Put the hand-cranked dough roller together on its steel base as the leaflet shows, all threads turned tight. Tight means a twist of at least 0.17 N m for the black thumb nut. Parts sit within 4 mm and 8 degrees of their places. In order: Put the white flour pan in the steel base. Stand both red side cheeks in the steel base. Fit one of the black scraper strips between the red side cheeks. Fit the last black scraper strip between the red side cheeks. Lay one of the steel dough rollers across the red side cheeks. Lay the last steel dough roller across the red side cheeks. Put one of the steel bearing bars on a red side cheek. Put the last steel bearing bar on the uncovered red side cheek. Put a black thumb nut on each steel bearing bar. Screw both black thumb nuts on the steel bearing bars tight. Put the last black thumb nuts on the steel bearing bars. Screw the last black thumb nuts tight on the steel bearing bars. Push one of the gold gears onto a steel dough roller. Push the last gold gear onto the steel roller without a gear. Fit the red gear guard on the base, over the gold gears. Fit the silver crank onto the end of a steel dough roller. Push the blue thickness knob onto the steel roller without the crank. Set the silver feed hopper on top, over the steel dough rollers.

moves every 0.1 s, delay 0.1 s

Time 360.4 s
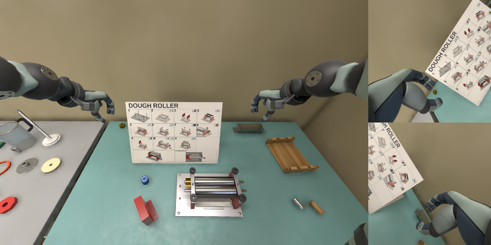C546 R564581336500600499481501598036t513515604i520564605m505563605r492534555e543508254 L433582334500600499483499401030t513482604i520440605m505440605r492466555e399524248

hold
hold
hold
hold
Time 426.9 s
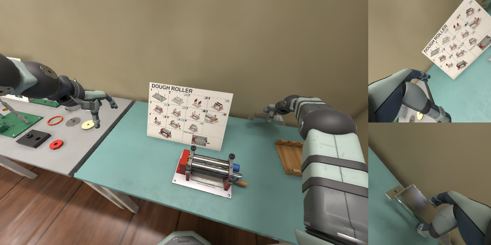C546 R615634387501600499524501597040t512512604i520566605m505565605r492536547e580561302 L433581334499600499484499401081t512509604i520412605m505412606r492466555e395530251

hold
hold
Rt502514498
hold
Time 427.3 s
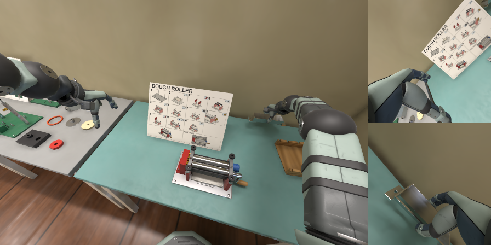C546 R615634387501600499525501597041t512512604i520567605m505565605r492536547e580561302 L433581334499600499484499401081t512509604i520412605m505412606r492466555e395530251

R500500499i499492499
Rt501514498
R499500498
hold
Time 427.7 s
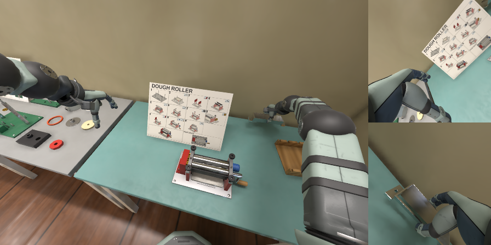C546 R615635387501600499525501597041t513512604i520566605m505565605r492536547e580562302 L433581334499600499484499401081t512509604i520412605m505412606r492466555e394530251

hold
R494489494500494500500
R487479489499487500500
R477464482499478500500
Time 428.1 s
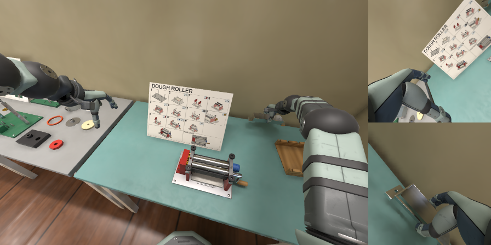C546 R613631385501600498516501599041t513512604i520566605m505565605r492536547e580557301 L433581334499600499484499401081t512509604i520412605m505412606r492466555e394530251

R470455476499471500500
R465449473499466501500
R464451471498464501500
R462457470498461501500
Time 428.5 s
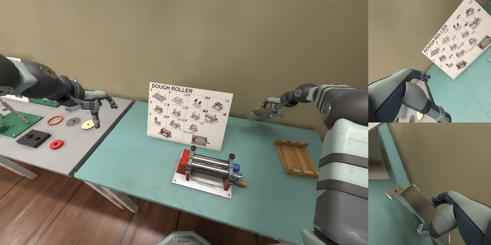C546 R600612375501600498472503596041t513512604i520566605m505565605r492536547e580543295 L433581334499600499484499401081t512509604i520412605m505412606r492466555e395530251

R461465469498459501500
R460476468498458501500
R460485467498458502500
R459493466497458502500
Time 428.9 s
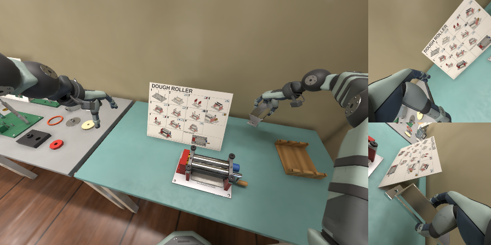C546 R584602363502600496423504564041t513512604i520566605m505565605r492536547e582539291 L433581334499600499484499401081t512509604i520412605m505412606r492466555e395530252

R459498466497458502500e507506500
R459500467498459502500e507503498
R459499466498459503500e505503499
R459499466498458503500e502505503
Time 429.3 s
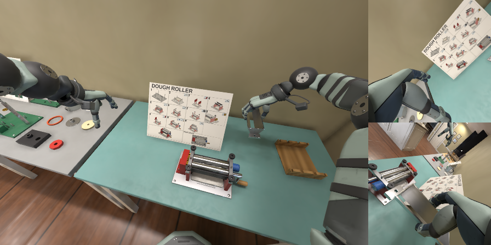C546 R567601350502600494401502511041t513512604i520566605m505565605r492536547e584539290 L433581334499600499484499401081t512509604i520412605m505412606r492466555e395530251

R459500467498458503500e498506506
R458504467498459503500e492506510
R458509467498459503500e486505512
R459515468497459504500e479507513
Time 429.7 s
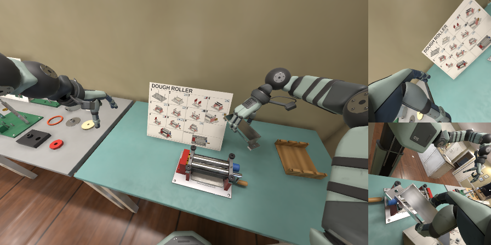C546 R551603337501600492412498453041t513512604i520566605m505565605r492536547e580540293 L433581334499600499484499401081t512509604i520412605m505412606r492466555e395530251

R459519467497459504500e473504514
R460523468498460504500e462502514
R461526468498461504500e453501512
R468525473499468504500e455502509
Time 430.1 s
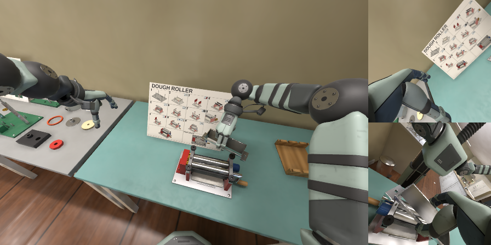C546 R534612324501599489452491412041t513512604i520566605m505565605r492536547e564540298 L433581334499600499484499401081t512509604i520412605m505412606r492466555e395530251

R475522479499475503500e461503506
R487519488499486502500e474506503
R496517494500494501500e485505504
R502511498e493505503
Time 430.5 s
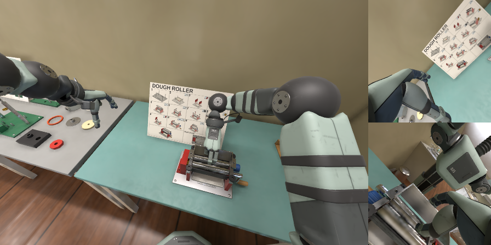C546 R527621319501599488475488404041t513512604i520566605m505565605r492536547e552541299 L434581334500600499484499401081t512509604i520412605m505412606r492466555e395530251

hold
hold
hold
hold
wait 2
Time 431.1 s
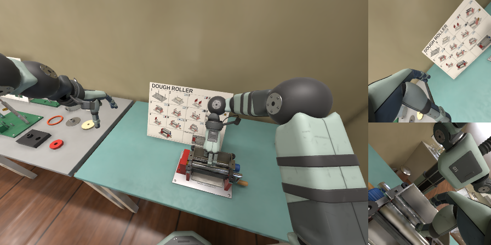C546 R527622319501599488475489404041t513512604i520566605m505565605r492536547e551541299 L434581334499600499484499401081t512509604i520412605m505412606r492466555e395530251

R502500499
hold
hold
R501499498
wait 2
R502501498
R502503498500501501500
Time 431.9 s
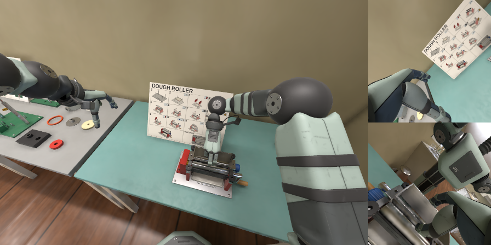C546 R528622319501599488475489404041t513512604i520566605m505565605r492536547e550541299 L434581334499600499484499401081t512509604i520412605m505412606r492466555e395530251

R502504498
R502504498
R501505498
R500506498
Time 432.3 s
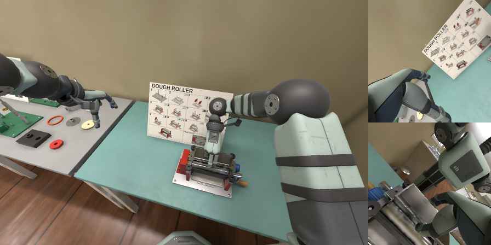C546 R528624318500599488474489404041t513512604i520566605m505565605r492536547e550542300 L434581334499600499484499401081t512509604i520412605m505412606r492466555e395530251

R500507499
R501507499
hold
R501501498
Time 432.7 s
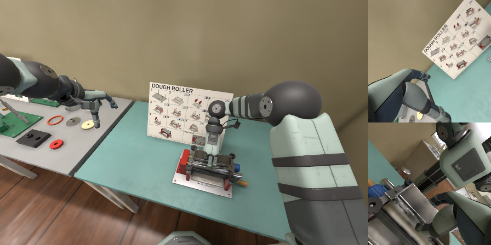C546 R528627318500599488475488404041t513512604i520566605m505565605r492536547e548543300 L434581334499600499484499401081t512509604i520412605m505412606r492466555e395530251

R501500498
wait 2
Rt500507500i500496500m500496499
Rt500499500i500499500m500499500
Ri500501500m500501500
hold
Rt500501500i500501500m500501500
Rt500499500i500501500m500501500
Rt500496500i500505500m500506500
Rt500491500i500509500m500510500r500499504
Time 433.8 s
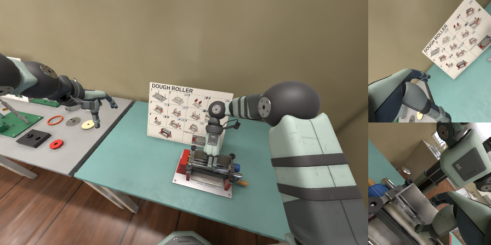C546 R528627318500599488474489404046t512510604i520569605m505567605r492536547e548543301 L434581334499600499484499401081t512509604i520412605m505412606r492466555e395530251

Rt500488500i500511500m500512500r500498505
R501500499t500488500i500511500m500512500r500498506
Rt500491500i500508500m500509500r500499505
hold
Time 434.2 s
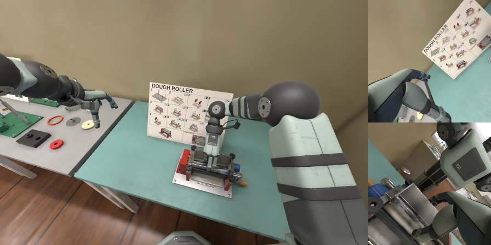C546 R528627318500599488475489404072t512497604i520582605m505581606r492534552e548544301 L434581334499600499484499401081t512509604i520412605m505412606r492466555e395530251

hold
Rr500500501
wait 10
R501495499
R501485500
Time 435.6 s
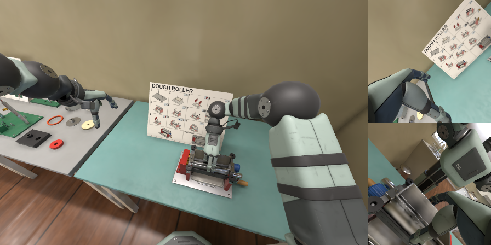C546 R528627319500599488475488404078t512494604i520585605m505584606r492534555e549543300 L434581334499600499484499401081t512509604i520412605m505412606r492466555e395530251

R503477502500503500500
R506474503500509499500
R511476504501519498500
R516478505501529497500
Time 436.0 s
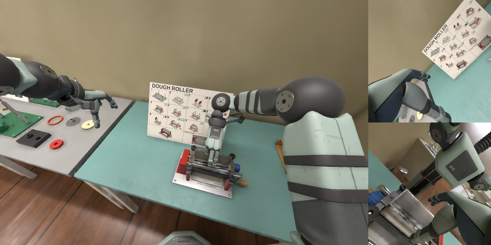C546 R530617320500599489462490408078t512494604i520585605m505584606r492534555e557539298 L434581334499600499484499401081t512509604i520412605m505412606r492466555e395530251

R518480505501535496500
R519481506501538496500
R519481506502538496500
R520481506502538497500
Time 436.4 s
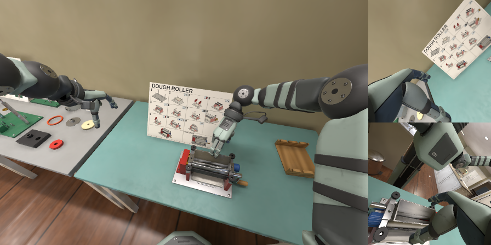C546 R537609323500600491420495440078t512494604i520585605m505584606r492534555e567529289 L433581334499600499484499401081t512509604i520412605m505412606r492466555e395530251

R519481506502538497500
R519481507502538497500
R519481507502538497500
R519481507502539497500
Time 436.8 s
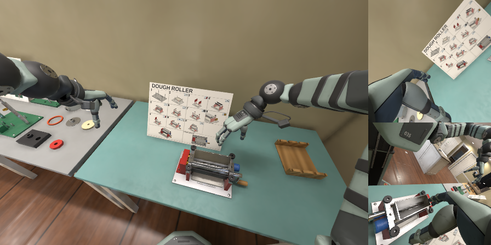C546 R545602327500600493400500491078t512494604i520585605m505584606r492534555e572520276 L433581335499600499484499401081t512509604i520412605m505412606r492466555e395530252

R519481506502539497500
R519481506502538498500
R519481507502538498500
R519481507502538498500
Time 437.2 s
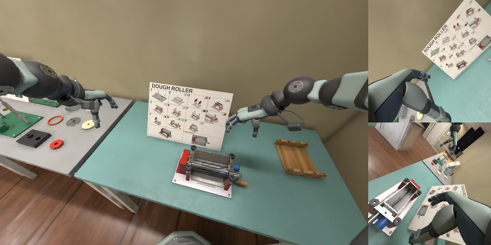C546 R553594330501600495411503546078t512494604i520585605m505584606r492534555e571512263 L433581335499600499484499401081t512509604i520412605m505412606r492466555e395530252

R518481507502538498500
R518481507502538499500e462489485
R518481507502537499500e446492495
R517482507502536499500e444497499
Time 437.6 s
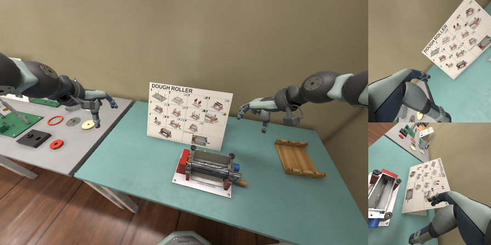C546 R560586334501600498448503585078t512494604i520585605m505584606r492534555e557508256 L433581335499600499484499401081t512509604i520412605m505412606r492466555e395530252

R514484506501531499500e456501499
R511489503501523500500e470502500
R508493501501514500500e483502500
hold
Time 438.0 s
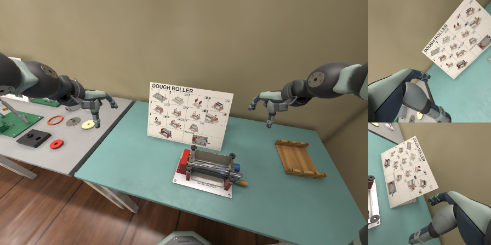C546 R565581336501600499480501598078t512494604i520585605m505584606r492534555e544508254 L434581335499600499484499401081t512509604i520412605m505412606r492466555e395530252

R502499499500501500500
hold
hold
hold
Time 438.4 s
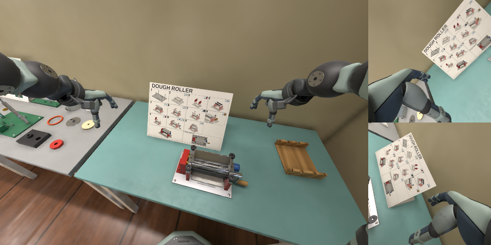C546 R565581336501600499481501598078t512494604i520585605m505584606r492534555e543508254 L433581335499600499484499401081t512509604i520412605m505412606r492466555e395530252

hold
hold
hold
hold
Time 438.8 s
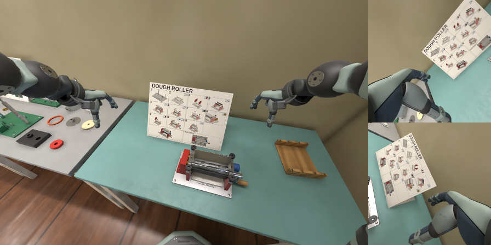C546 R565581336501600499481501598078t512494604i520585605m505584606r492534555e543508254 L433581335499600499484499401081t512509604i520412605m505412606r492466555e395530252

hold
hold
hold
hold
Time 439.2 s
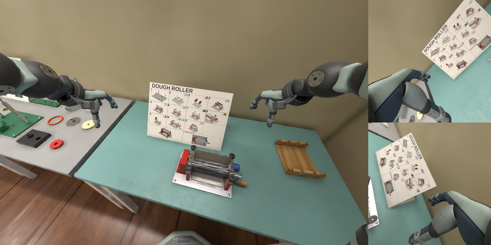C546 R565581336501600499481501598078t512494604i520585605m505584606r492534555e543508254 L433581335499600499484499401081t512509604i520412605m505412606r492466555e395530252

done
